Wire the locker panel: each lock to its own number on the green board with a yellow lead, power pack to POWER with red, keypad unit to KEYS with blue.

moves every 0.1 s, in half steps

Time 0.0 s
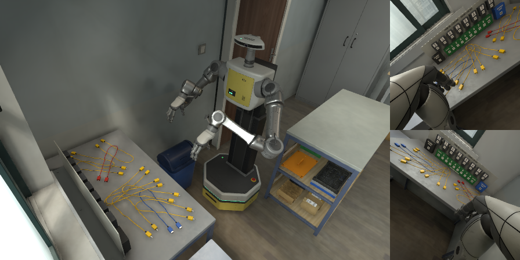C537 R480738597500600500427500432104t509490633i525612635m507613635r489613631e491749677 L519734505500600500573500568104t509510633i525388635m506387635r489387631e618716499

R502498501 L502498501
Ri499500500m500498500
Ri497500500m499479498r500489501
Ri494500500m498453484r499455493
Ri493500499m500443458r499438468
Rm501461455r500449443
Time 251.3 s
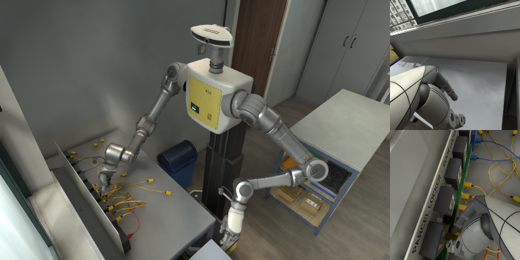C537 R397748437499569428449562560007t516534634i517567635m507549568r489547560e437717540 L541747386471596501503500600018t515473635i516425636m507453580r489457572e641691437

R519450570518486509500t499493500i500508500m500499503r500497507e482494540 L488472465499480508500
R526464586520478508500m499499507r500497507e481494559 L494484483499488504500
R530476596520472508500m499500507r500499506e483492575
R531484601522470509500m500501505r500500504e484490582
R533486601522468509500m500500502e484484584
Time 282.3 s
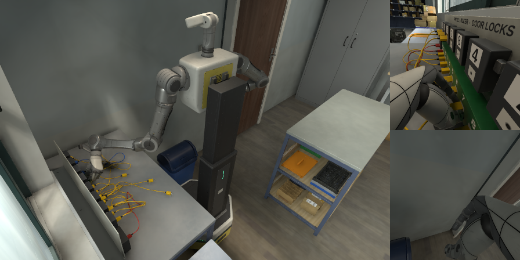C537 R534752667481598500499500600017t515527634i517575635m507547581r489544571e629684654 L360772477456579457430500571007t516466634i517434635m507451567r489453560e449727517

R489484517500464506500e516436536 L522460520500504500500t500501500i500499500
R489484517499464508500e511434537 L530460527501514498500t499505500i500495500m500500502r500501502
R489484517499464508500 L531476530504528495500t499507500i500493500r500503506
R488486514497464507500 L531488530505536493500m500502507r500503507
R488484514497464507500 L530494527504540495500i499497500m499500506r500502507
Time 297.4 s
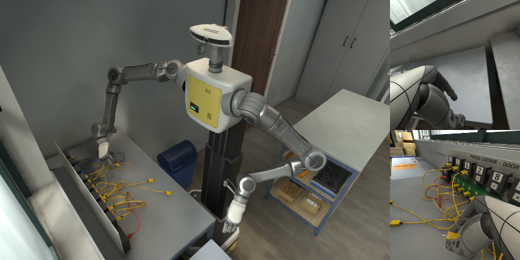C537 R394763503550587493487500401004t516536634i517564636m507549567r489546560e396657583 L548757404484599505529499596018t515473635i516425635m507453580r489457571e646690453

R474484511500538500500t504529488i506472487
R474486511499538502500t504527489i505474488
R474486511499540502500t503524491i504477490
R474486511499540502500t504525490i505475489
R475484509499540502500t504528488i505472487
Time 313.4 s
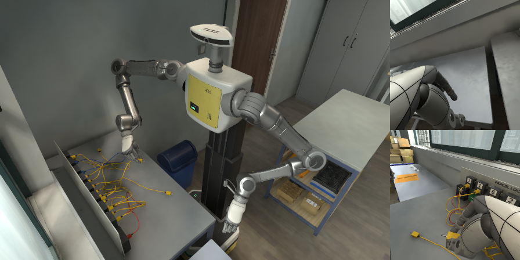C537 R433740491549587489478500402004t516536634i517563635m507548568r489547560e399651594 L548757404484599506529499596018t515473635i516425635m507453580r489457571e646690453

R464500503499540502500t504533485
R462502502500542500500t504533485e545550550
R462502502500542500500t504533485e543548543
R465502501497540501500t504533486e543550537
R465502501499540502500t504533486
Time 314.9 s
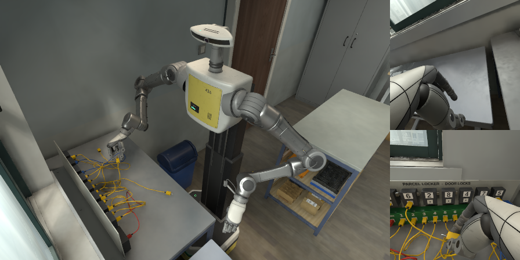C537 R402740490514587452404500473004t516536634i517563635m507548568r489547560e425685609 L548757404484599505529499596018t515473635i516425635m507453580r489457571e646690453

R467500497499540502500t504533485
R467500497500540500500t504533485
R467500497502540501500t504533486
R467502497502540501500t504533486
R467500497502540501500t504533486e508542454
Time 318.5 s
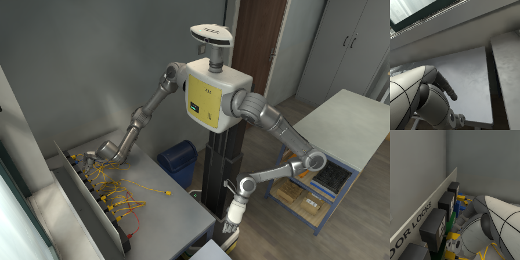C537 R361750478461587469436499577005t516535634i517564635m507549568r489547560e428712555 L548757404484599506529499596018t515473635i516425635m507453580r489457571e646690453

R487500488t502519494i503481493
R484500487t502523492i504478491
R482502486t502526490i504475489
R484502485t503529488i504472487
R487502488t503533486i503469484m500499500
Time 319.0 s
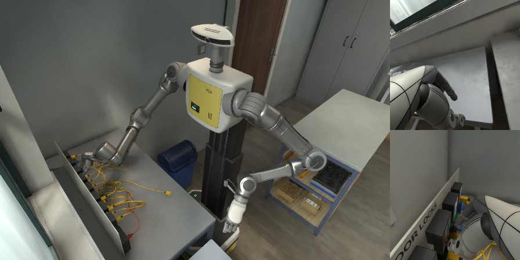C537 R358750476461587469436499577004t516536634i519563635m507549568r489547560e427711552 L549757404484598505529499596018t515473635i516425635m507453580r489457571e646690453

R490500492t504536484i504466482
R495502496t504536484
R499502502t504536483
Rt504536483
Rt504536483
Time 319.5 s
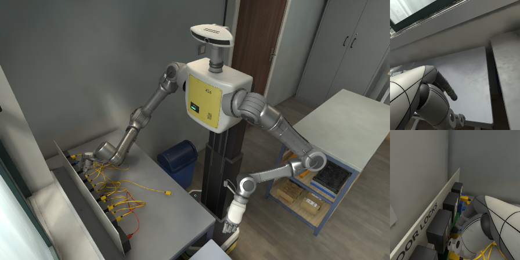C537 R359750476461587469436499577004t516536634i517563635m507548568r489547560e427712553 L548757404484599506529499596018t515473635i516425635m507453580r489457571e646690453

Rt504536483
R498500499t504535484
Rt502527489i505473488
R499500502t501510497i502491497
Rt500499500i499500500
Ri499500500
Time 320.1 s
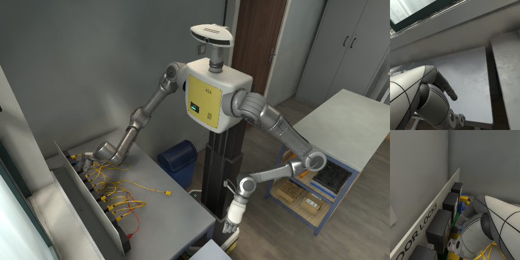C537 R359750476461587469436499577005t516535634i518564635m507548568r489547560e427712553 L548757404484599506529499596018t515473635i516425635m507453580r489457571e646690453

R503500503i500501500
R514502514t500500499
R525504525500498500500t500498499i500502499
R529504529t499496499i499504499e512506535
R527502528e509504532
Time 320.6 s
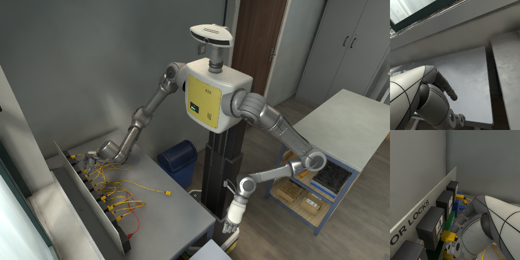C537 R363751480462587468435499576010t515531633i517567635m507548568r489547560e429713558 L548757404484599506529499596018t515473635i516425635m507453580r489457571e646690453

R517500517498500499500t500499500i500502500m500500502r500499502
Rt500501501m500499505r500499505
Ri500500501r500499506
Rm500499507r500499506
Rt500501500m499500509r500498506
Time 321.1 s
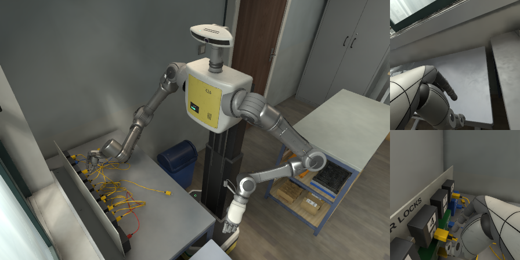C537 R365751482462587468435500576012t515531634i517570636m507547573r489545567e430713560 L548757404484599506529499596018t515473635i516425635m507453580r489457571e646690453

Rt501504500i500497500m499500507
R502500501t501505500i501494500
R500500500i501494500r500500501
Rt500504500i500495500
Rt501504500
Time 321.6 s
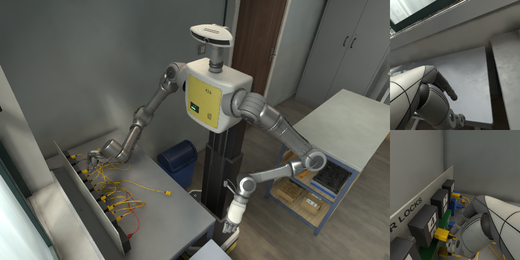C537 R364751481462587468435500576003t516536634i517563636m506547580r489544571e430714560 L548757404484599506529499596018t515473635i516425635m507453580r489457571e646690453

Rt500502500i500496499
R496498499t501512496i502486495m500500498r500500498
R492498493t500501500i500501500m501500500r500499500
R489500489r500500501
R484500487t500503499i500498499r500500501
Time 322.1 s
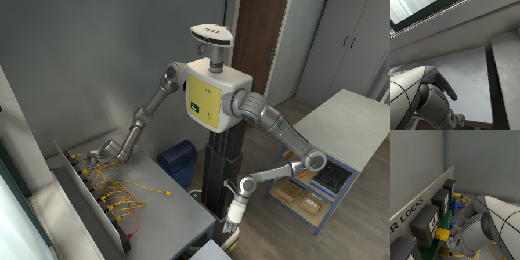C537 R364751481462587468436500576000t517539634i517560635m507547580r489543571e430713559 L548757404484598505529499596018t515473635i516425635m507453580r489457571e646690453

R477502482t501509497i502491497m500500497r500501497
R474502479t501514495i502486495r500500497
R475502477t502518493i503483493m499500496r500500497
R476500480t502520493i504482492m500500497r500500497
R484500487499500502500t501519493m500500497r500500497
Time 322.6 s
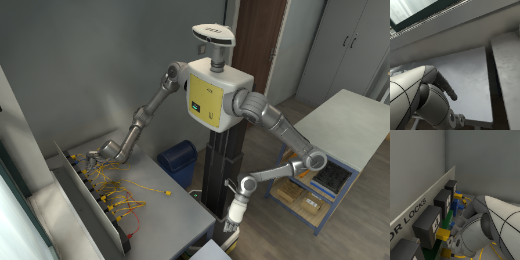C537 R363751480462587468435500576000t517540633i518558634m507547576r489544568e429713557 L549756405483598505529500596018t515473635i516425635m507453580r489457571e646690453

R495500496t502518493m500500497r500500497
R497494492t502519493i496486493m500500497r500501497
R498490488t502518494i493490495m500500497r500501497
Rt501517494m500500497r500501497
Rt501513495i501489496m500500497
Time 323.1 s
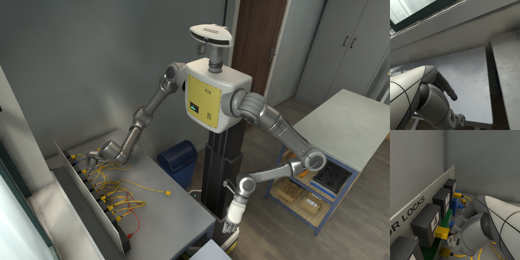C537 R363752480462587469436499577000t517543633i519556633m507547571r489545562e430714558 L548757404484599506528499596018t515473635i516425635m507453580r489457571e646690453

Rt500510496i501491496m500501497r500501498
Rt500509497i501492497
Rt500507498i501493498m500501499r500501499
R502492501t499502499i500499499m500500502r500500502e494494504
R503492503t498493500i499509500m500500505r500499506
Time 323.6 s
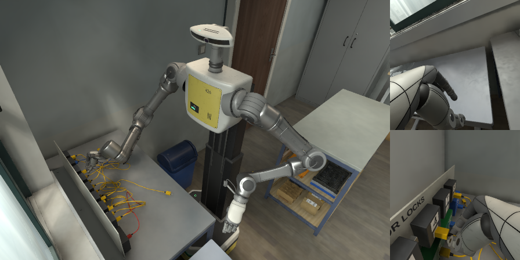C537 R364752481462587468435500576000t517541633i518558635m507548569r489546561e430713558 L548757404484599505529499596018t515473635i516425635m507453580r489457571e646690453

R503494503t498487501i499516501m500497508r500499508
R505494504t498487501i499516501m500499509r500499506
R516476509500496500500i499509501r500499505
R527458513500492500500m500500502
R544464509500480500500t500499500m500500501
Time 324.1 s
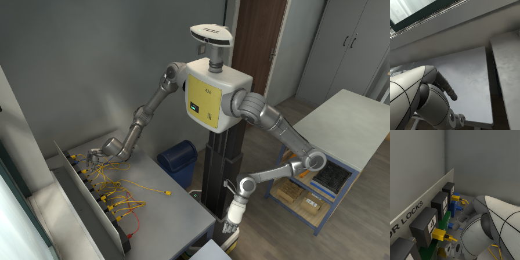C537 R367747482463587467433500574018t515527634i517575636m507547579r489544571e430713562 L548757404484599506529499596018t515473635i516425635m507453580r489457571e646690453

R557482503500470500500e503496551
R563494499500462500500
R564498497500460500500
R562498495499460497500
R562498495499460497500
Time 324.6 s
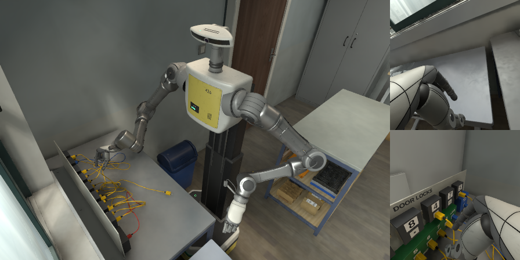C537 R383744481475587457413499550018t515527634i516575636m507547580r489544571e432712575 L548757404484599506529499596018t515473635i516425635m507453580r489457571e646690453

R562498495500460500500e499482551
R564498496500460500500e496478548
R564498497498460499500e495478545
R562498497498460499500e496478543
R562498495498460499500e493476538
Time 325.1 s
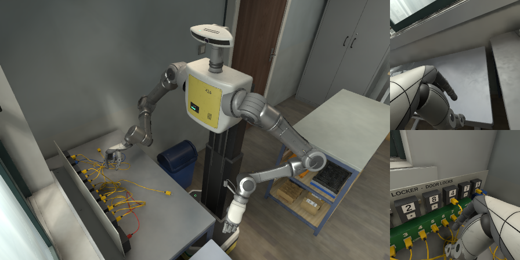C537 R400744479491587451401499516018t515527634i516575636m507547580r489544571e432707587 L548757404484599506529499596018t515473635i516425635m507453580r489457571e646690453

R562496495499460497500
R562496495501460498500
R562498495500460500500
R562498495498460499500
R562498495498460499500e482472519
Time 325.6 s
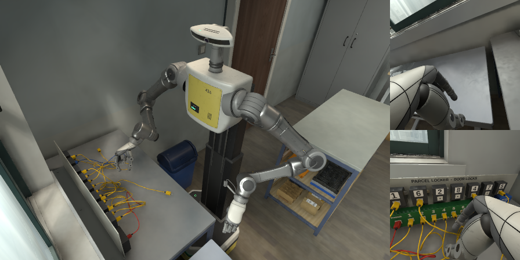C537 R417744477509587451402499480018t515527634i516575636m507547580r489544571e430701595 L548757404484599506529499596018t515473635i516425635m507453580r489457571e646690453

R561498492498460499500
R561496492501460498500
R561496492501460498500
R564496491498460499500
R563498493498460499500
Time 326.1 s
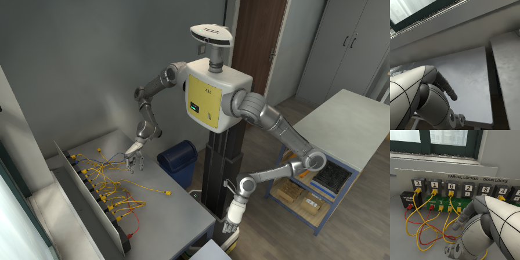C537 R432743475524587457413500450018t515527634i516575636m507547580r489544571e425696596 L548757404484599506529499596018t515473635i516425635m507453580r489457571e646690453

R561498492501460498500e470476488
R562496490501460498500e466476482
R562496490500460500500e466480478
R562498490500460500500e467484474
R562498490500460500500e466484467
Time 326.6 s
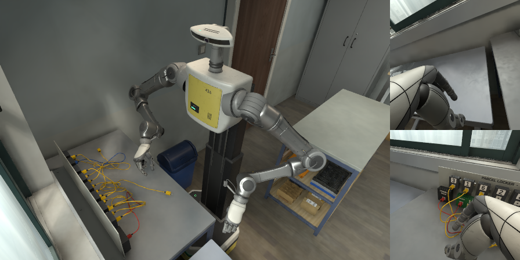C537 R451743473539587470439499421018t515527634i516575636m507547580r489544571e418692592 L548757404484599506529499596018t515473635i516425635m507453580r489457571e646690453

R562496490501460498500e466484461
R564500491501460498500e466486456
R562514490499462497500e472492452
R556532490498466499500
R539560494500476500500
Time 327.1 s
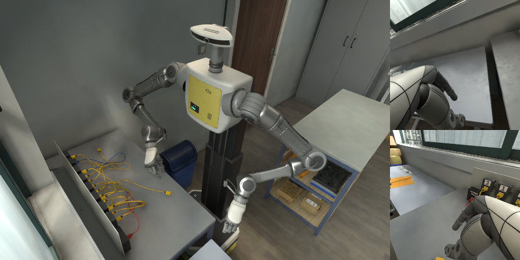C537 R467746471547587484469499405018t515527634i516575636m507547580r489544571e411690581 L548757404484599506529499596018t515473635i516425635m507453580r489457571e646690453

R520582497500486500500
R508592501
R504590501500498500500
R501578503
R499560502
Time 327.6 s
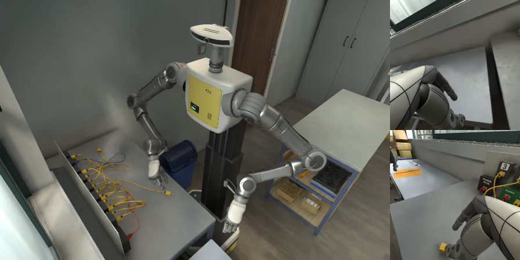C537 R470768471548587488476500403018t515527634i516575636m507547580r489544571e419699579 L548757404484599505529499596018t515473635i516425635m507453580r489457571e646690453

R500534500
hold
hold
R501498503
R503502503t501502500i500497500
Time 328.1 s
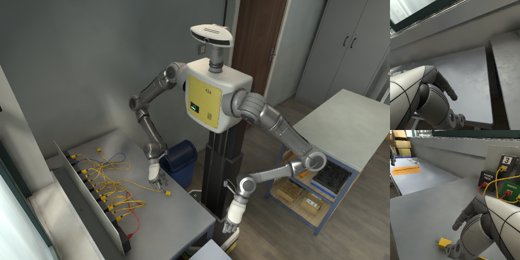C537 R470773471548587488475500403018t515527634i516575636m507547580r489544571e421702579 L548757404484599506529499596018t515473635i516425635m507453580r489457571e646690453

R513520499t501507499i501493499
R526538495500498500500t501502500i500498500
R525544497e525526486
R518536499
R508522501
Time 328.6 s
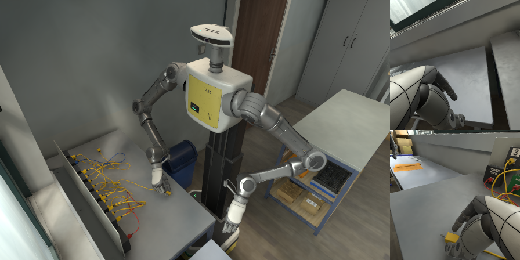C537 R474780470548587488476500403013t515530634i517572636m507547580r489544571e426707576 L548757404484599506529499596018t515473635i516425635m507453580r489457571e646690453

hold
hold
Rt500499500
Rt500500501i500498500
Rt501503501i500494500
Rt501504500
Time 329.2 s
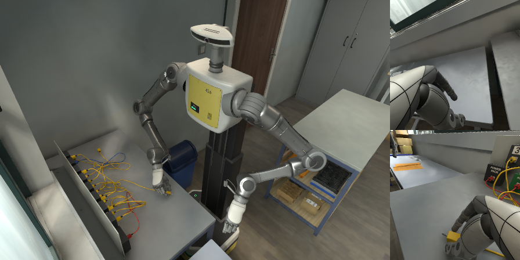C537 R475782470548587488476500403012t515530634i517571636m507547580r489544571e426707576 L548757404484599506529499596018t515473635i516425635m507453580r489457571e646690453

Rt501506500i500494500
Rt501507500i500494500
Ri501494500
R500502500t501508498i501493498
Rt502521492i503481492m500500498r500500498
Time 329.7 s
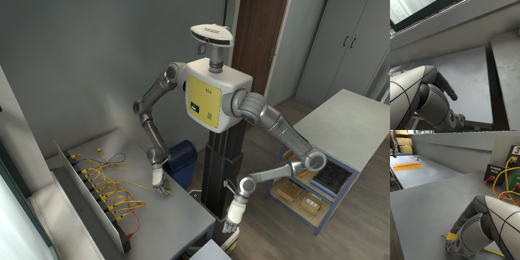C537 R475782470548587488476500403006t516533636i517564637m507547580r489544571e426707576 L548757404484599505529499596018t515473635i516425635m507453580r489457571e646690453

Rt504533486i506471485m500500496r500500497
Rt504536484i506468483r500500497
Rt504535485m500500497r500500497
Rt504535485m500500497r500500497
Rt504535485m500500497r500500497
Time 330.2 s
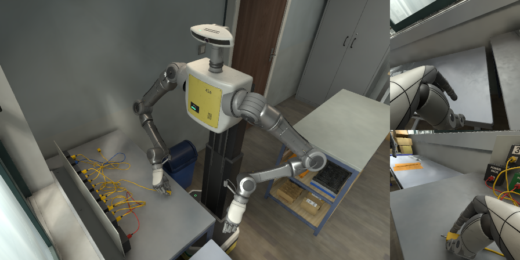C537 R475782470548587488476500403003t516535634i518562635m507547575r489544566e426707576 L548757404484599506529499596018t515473635i516425635m507453580r489457571e646690453

Rt504535485m500500497r500501497
R499498502t504535485m500500497r500501497
R499482502t504535485m500500497r500501497
R500462500t504532487i505471486m500500497r500501497
R499436502t503524491i503479491m500501497
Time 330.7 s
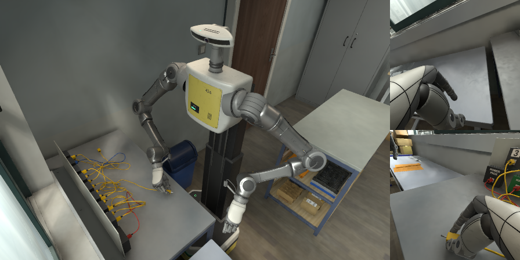C537 R475778470548587488476500403004t516535635i518562635m507547570r489545561e425706577 L548757404484599506529499596018t515473635i516425635m507453580r489457571e646690453

R501418503t502517495i502485495r500501498
R501408503t503519494i502483494m500501498
R502408501t503522492i501479491m500501499r500501500e457460494
R502408501t503525490i503476489e456458491
R499408502501502498500t504528489i505472487e462460491
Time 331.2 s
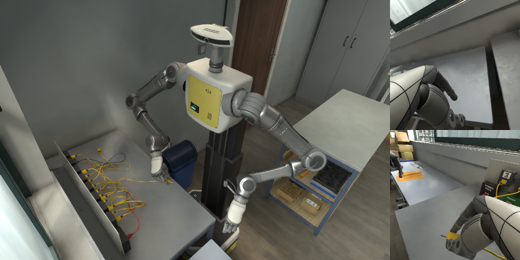C537 R475756470548587488476500403004t516535634i519563636m507549567r489547560e415697577 L548757404484599506529499596018t515473635i516425635m507453580r489457571e646690453

R489414500503510499500t504531487i503470485m500500501
R477424499504518500500t505534485i503467483
R466452499505528498500t505534485
R458478498505534498500t505534485
R456494497506536496500t505534485
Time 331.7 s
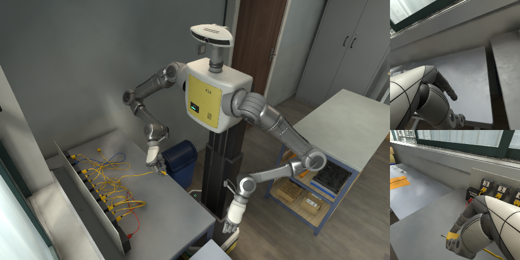C537 R468740469547587482458504409004t516535634i518563636m507549568r489547560e413693579 L548757404484599506529499596018t515473635i516425635m507453580r489457571e646690453

R456498497506538496500t505534485e517514511
R454502497508540497500t505534485
R454502497507538499500t505534485
R453502499505538498500t505534485
R455500499506538496500t506534485
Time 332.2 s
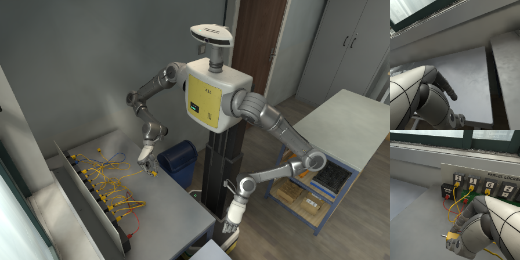C537 R455740467542586472430511429004t516535634i518563636m507549568r489547560e417697581 L548757404484599506529499596018t515473635i516425635m507453580r489457571e646690453

R456500497504538495500t506534485
R456500497504538495500t506534485e514518493
R456500497504540495500t506534485e511516489
R456500497504538495500t506534485e512518486
R456500497504538495500t506534485e514520486
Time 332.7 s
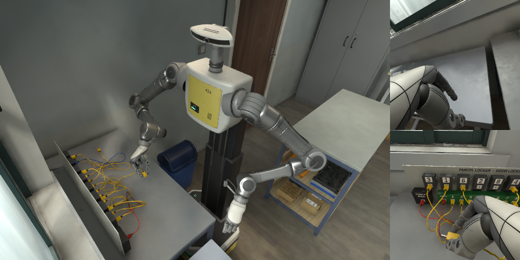C537 R444740466536585463413517455004t516535634i518563636m507549568r489547560e421701580 L548757404484599506529499596018t515473635i516425635m507453580r489457571e646690453

R454500497504538495500t506534485e515520484
R456500497502538494500e514518482
R456500497503538493500
R456500497503538493500t505531487i505470486
R457498496500538494500t506532486i506469484
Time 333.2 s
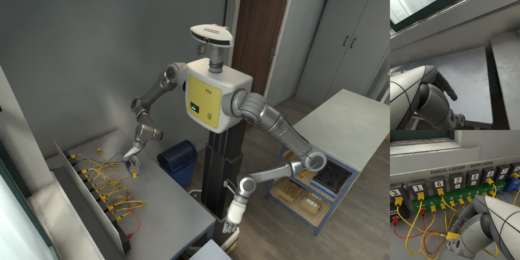C537 R432740464527585454404524487004t516535634i518563636m507549568r489547560e424706576 L548757404484599506529499596018t515473635i516425635m507453580r489457571e646690453

R456498497500538494500t506534485i506467483
R456498497500538494500t506534485
R456498497500538494500t506534485e509514471
R457500496500538496500e507512471
R456500497500538496500t505531487i506470485
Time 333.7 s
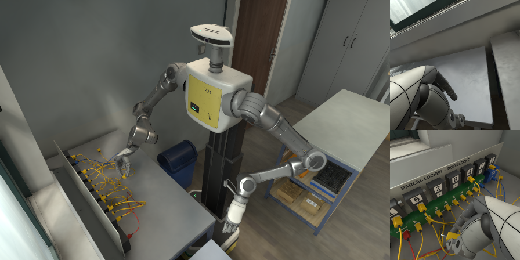C537 R419740463516583447407531520004t516536634i517563636m507549568r489547560e427710569 L548757404484599506529499596018t515473635i516425635m507453580r489457571e646690453

R456500497499538493500t505526490i505475489m500500499
R456498497497538492500t504524491i504476490
R457498496498538495500t505526490i505474489
R458498496497538497500t505529488i505471486e508510464
R457500496495538496500t506532486i503468483m500500501e506508464
